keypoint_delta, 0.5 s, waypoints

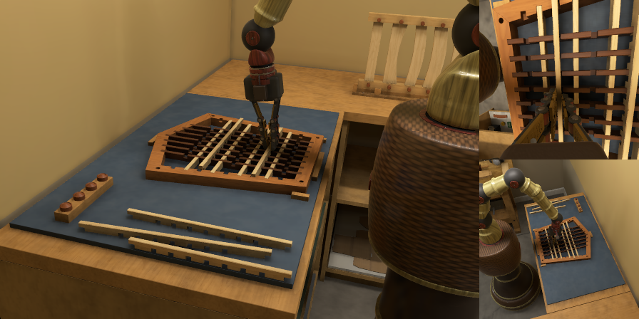R 101 478 1144, 17 98 -5, -94 18 28, 9. Base. Camera 537, 2 42 91, 100 -4 0

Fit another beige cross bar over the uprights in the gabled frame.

R503502499479505507496499502 B500500500
